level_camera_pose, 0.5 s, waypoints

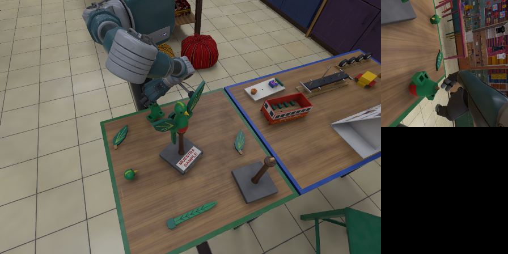R -160 657 614, -44 81 39, -68 -2 -73, 41, tips 15 19 124, 24 75 125, 6 75 125, -10 40 66, -21 39 60. Base. Camera 748, 2 81 58, 100 -3 0
R460664403456581539432498427041t500500500i500500500m500500500r500500500l500500500 B500500500

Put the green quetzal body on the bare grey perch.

R460674403456581539432498427042r500500499l500500499
